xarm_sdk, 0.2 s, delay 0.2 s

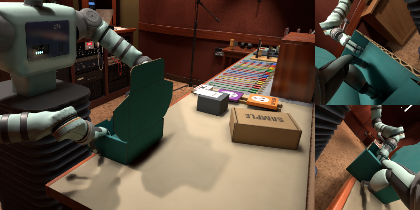R 423 -115 836, 1 23 -97, 5 97 23, 6, tips 13 31 103, 18 49 104, 4 50 103. L 445 16 833, 17 -1 -98, 0 100 -1, 79, tips 12 6 104, 18 -85 106, 3 -85 105. Base. Camera 910 -662 1278, -44 82 -36, 87 49 4
right.set_servo_cartesian([423.0, -114.7, 835.9, 166.8, 0.0, 176.8])
right.set_gripper_position(61)
right.move_thumb(13.4, 31.1, 102.6)
right.move_index(17.7, 48.6, 103.6)
right.move_middle(3.7, 50.3, 103.3)
left.set_servo_cartesian([444.8, 16.1, 833.2, -179.3, 10.0, 179.9])
left.set_gripper_position(830)
left.move_thumb(12.3, 6.4, 103.7)
left.move_index(17.8, -84.7, 105.7)
left.move_middle(3.0, -85.0, 105.0)
base.move(0.0, 0.0, 0.0)

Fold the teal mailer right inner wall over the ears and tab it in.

right.set_servo_cartesian([424.1, -113.7, 836.1, 166.7, -0.3, 176.9])
right.set_gripper_position(122)
right.move_thumb(13.3, 28.0, 103.0)
right.move_index(17.7, 52.0, 103.8)
right.move_middle(3.7, 54.2, 103.4)
left.set_servo_cartesian([445.4, 16.5, 827.6, -179.4, 9.7, 179.8])
left.set_gripper_position(671)
left.move_thumb(15.7, 2.8, 104.5)
left.move_index(19.8, -83.0, 106.2)
left.move_middle(2.9, -85.1, 105.1)
base.move(-0.2, 0.0, 0.0)
